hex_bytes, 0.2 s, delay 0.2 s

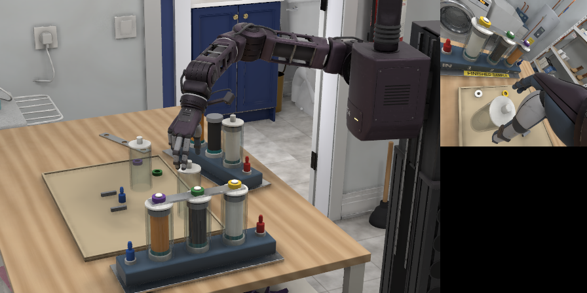R -67 687 1589, 0 100 0, -39 0 -92, 81, tips 13 -8 104, 20 86 105, 5 86 105, -9 34 56, -18 33 50. Base. Camera 847, 0 38 92, 100 -1 0

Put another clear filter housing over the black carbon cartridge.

7F2802805800800800000800800800800800800800800800800800800800800800800800800
